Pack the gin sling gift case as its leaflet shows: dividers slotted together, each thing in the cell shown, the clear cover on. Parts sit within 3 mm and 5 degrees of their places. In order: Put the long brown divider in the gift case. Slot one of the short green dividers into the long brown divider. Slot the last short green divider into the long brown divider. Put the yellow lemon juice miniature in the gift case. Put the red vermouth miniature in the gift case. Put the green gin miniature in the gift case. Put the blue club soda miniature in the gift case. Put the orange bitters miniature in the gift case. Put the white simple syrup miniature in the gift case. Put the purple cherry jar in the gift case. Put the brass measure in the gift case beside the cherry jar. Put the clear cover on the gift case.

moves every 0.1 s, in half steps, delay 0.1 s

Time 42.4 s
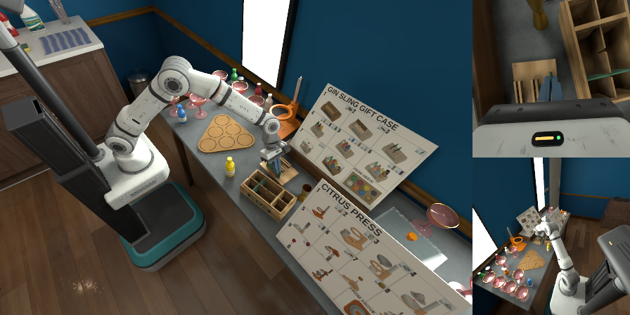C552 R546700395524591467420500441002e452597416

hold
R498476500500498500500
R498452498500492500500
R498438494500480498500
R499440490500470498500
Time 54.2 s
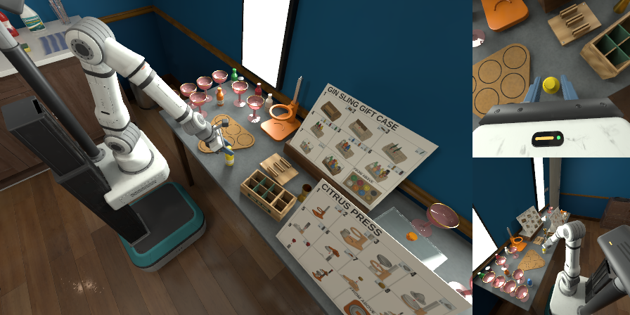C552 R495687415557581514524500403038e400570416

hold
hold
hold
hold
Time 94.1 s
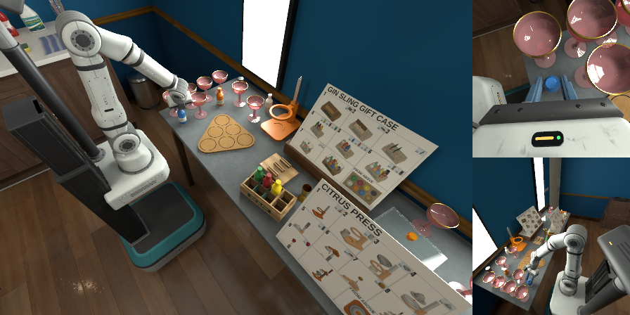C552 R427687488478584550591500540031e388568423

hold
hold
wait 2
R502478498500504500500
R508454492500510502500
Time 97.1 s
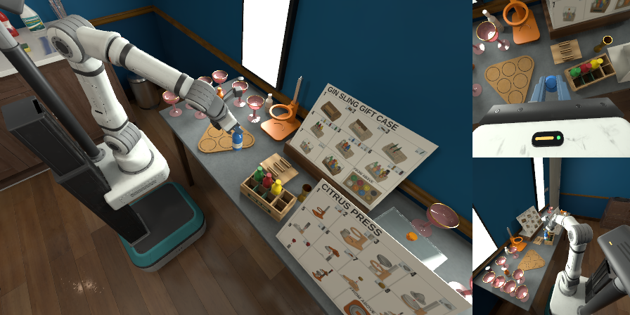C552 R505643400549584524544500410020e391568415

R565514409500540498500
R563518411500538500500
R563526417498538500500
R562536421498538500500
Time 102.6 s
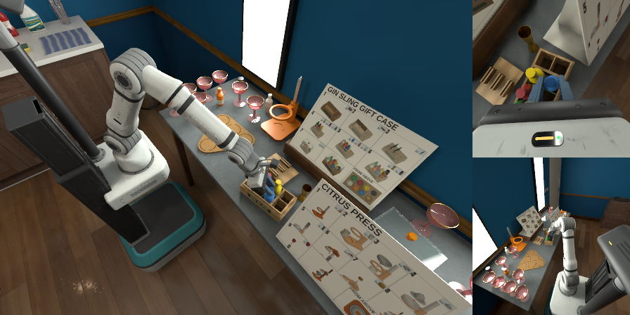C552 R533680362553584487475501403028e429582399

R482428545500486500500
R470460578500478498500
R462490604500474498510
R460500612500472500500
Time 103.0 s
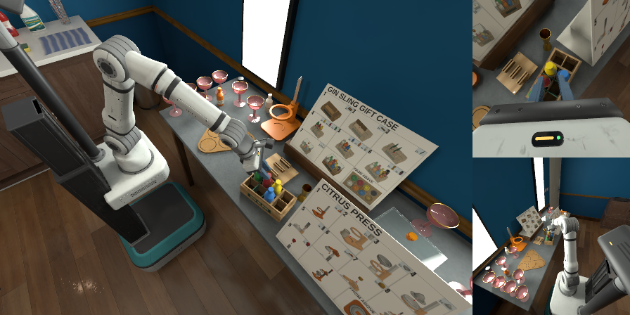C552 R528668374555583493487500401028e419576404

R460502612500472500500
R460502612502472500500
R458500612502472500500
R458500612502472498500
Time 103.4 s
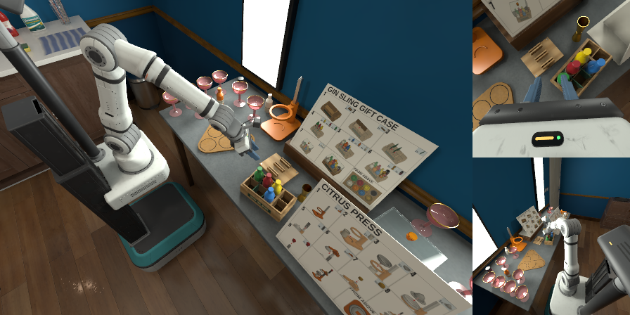C552 R520669398556583504507500400038e410572411

R460500612502470498500
R460500612502470500500
R458500612500472500500
R458498612500472500500
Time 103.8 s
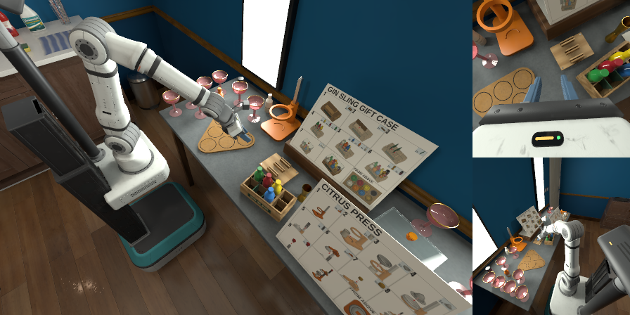C552 R511669421554583516527501404038e401570416

R458498612502472500500
R458500612502472500500
R458500612502472498500
R458500612502470498500
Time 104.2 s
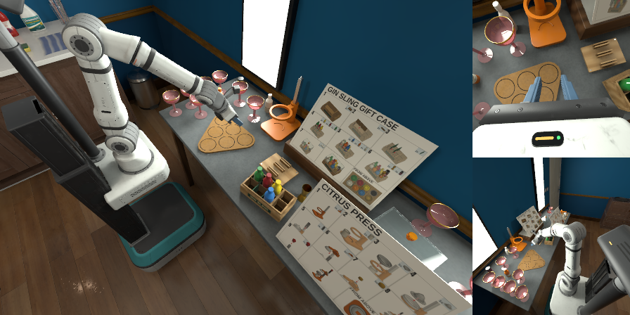C552 R502668445550582526546500411038e395569420

R458502612502470500500
R458502612502472500500
R458502612502472500500
R458504612502470500500
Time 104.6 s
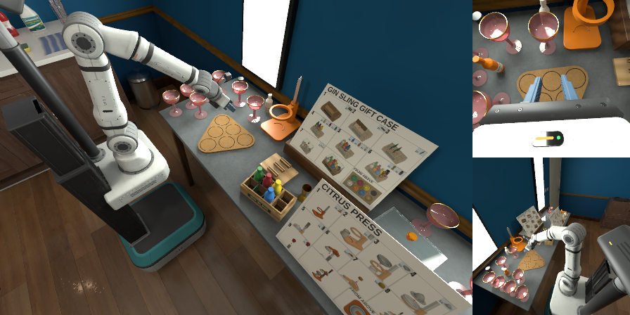C552 R493669468545582537563500422038e393569422

R458506612502470500500
R458506612502472498500
R458506612502472498500
R458506612500472500500
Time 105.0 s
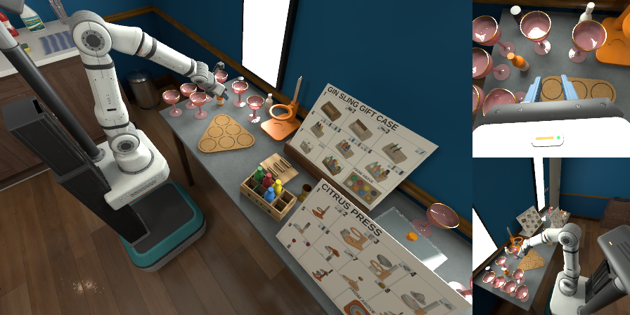C552 R484670492537581545578500437038e395569426

R458510610500472500500
R462512606502474500500
R473518585502480500500
R491526558502488500500
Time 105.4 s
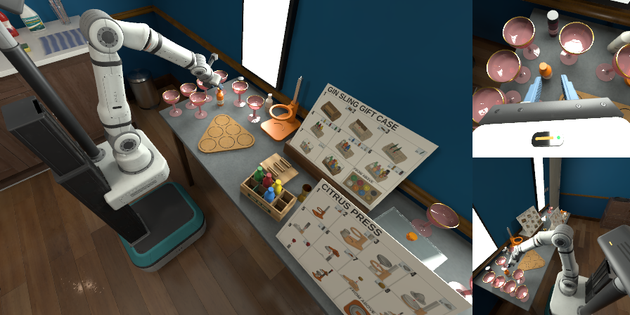C552 R476673514528581551588500453038e400571433

R500522530
R501512512
hold
hold
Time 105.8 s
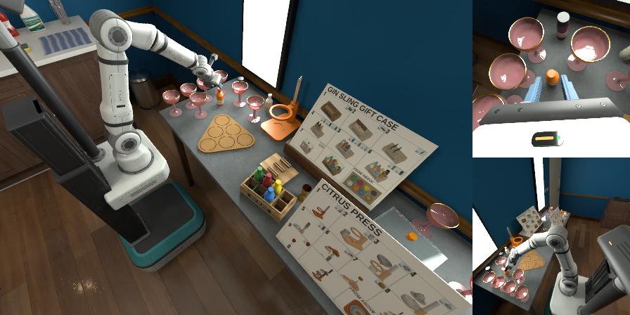C552 R475677520526581553590500456038e404573439

hold
R506514508
R509528517
R513538523
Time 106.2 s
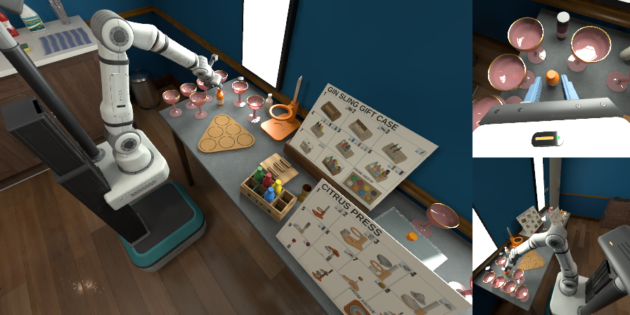C552 R476678521526581553590500456038e405573439

R511536523
R509532519
R507526514
R504514508
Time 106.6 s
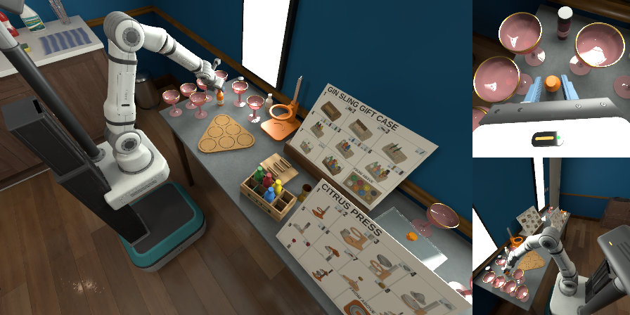C552 R478686525526581553590500456038e411576445

hold
hold
R500498500500500500462
hold
hold
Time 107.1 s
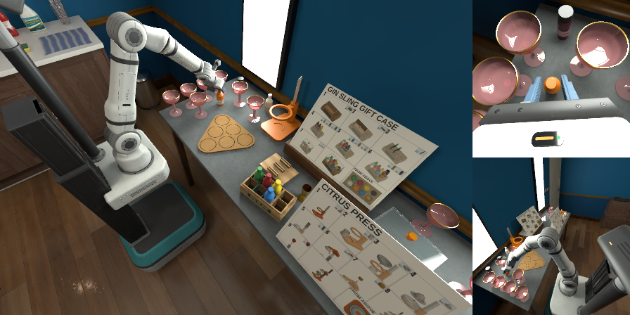C552 R478687526526581553590500456038e412577447

hold
hold
hold
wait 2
R503478488500502500500
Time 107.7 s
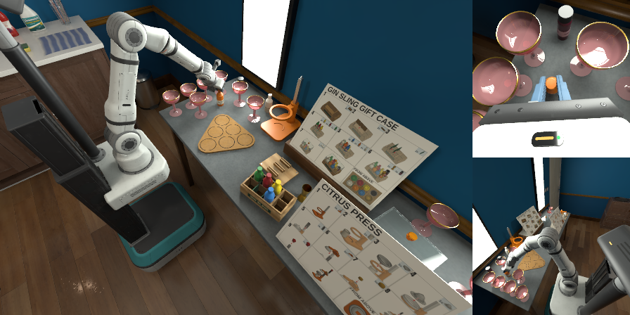C552 R478687526526581553590500456020e412577447

R507456474500504500500
R515440449500510500500
R524436427500516500500
R529432415500520500500
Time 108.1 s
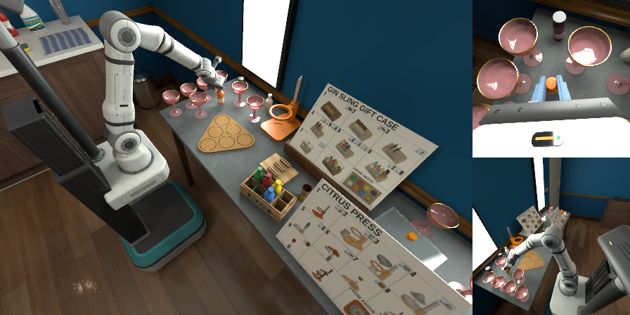C552 R480680520528581552588500452020e408574441

R529432411500520500500
R529434409500522500500
R529436407498522500500
R529440405498522500500
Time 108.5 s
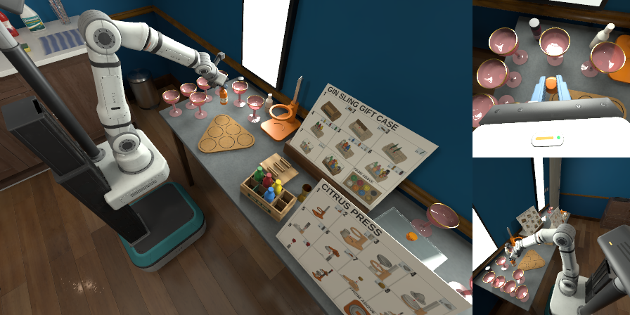C552 R486665502535581548580501440020e398570430

R531444402500522500500
R534452398500524500500
R534460396500524500500
R536468394498524500500
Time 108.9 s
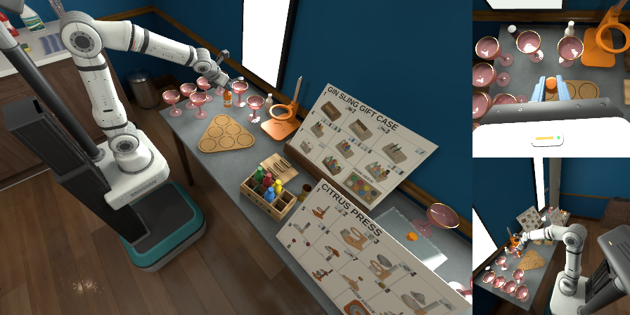C552 R492654481542581541570501428020e390568422

R536474392500524498500
R536482390500524498500
R536490388500526500500
R536496388498526500500
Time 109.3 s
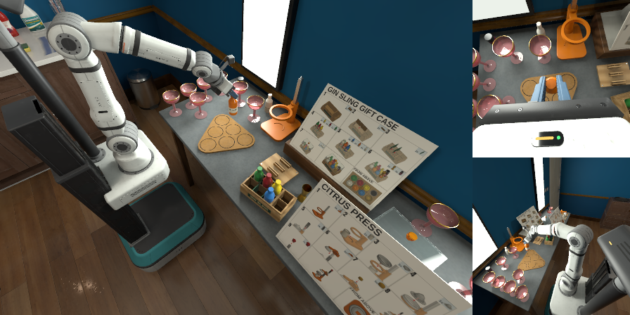C552 R499648458549580534556500417020e385568419

R536500388498526500500
R536500386500526500500
R536502386500526500500
R536500386498524500500
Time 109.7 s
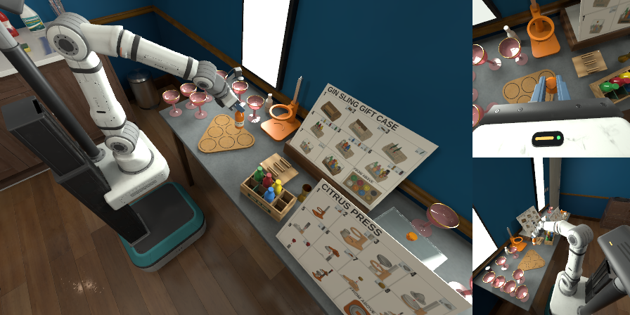C552 R507648435554581524540501408020e387568418

R534500388498524500500
R536500386500526500500
R536500386500526500500
R536500386500526500500
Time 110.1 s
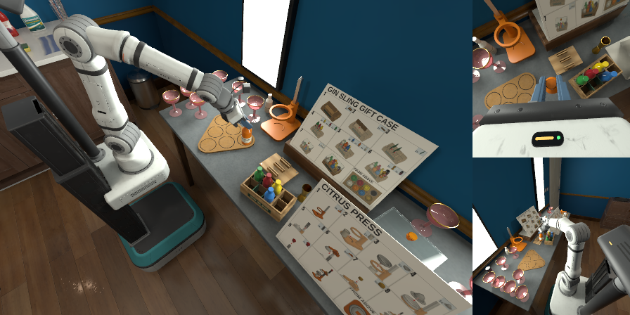C552 R514648411557581514524500403020e393569416

R534500386498526500500
R534500386498526498500
R534504390500524498500
R531526400500524500500
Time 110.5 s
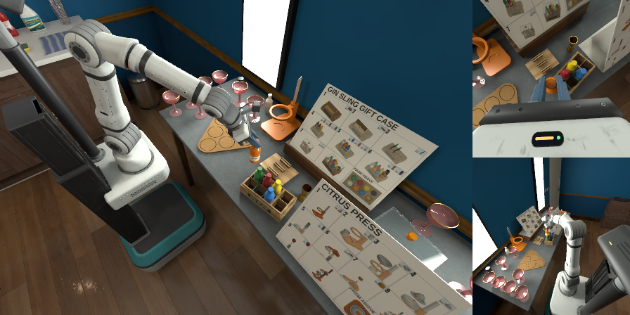C552 R521648387559581503505500400020e402570412

R527550415500522500500
R517576449498516500500
R505590480498510500500
R500578498
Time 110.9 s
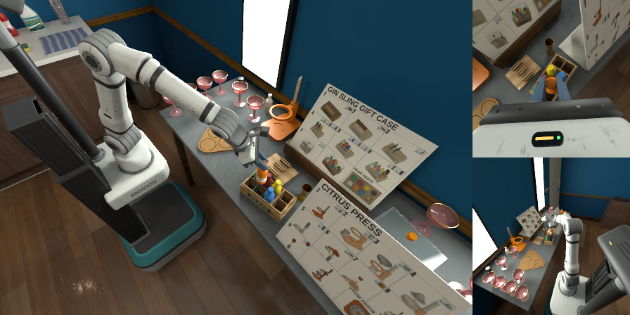C552 R526657370559581495491500400020e412573406

R500554500
R498526500
hold
hold
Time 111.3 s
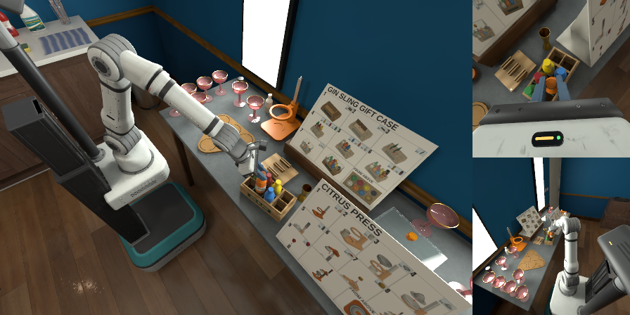C552 R526669369558581493489500401020e416575404

R500500500
hold
R500502500500500498500
R500506502
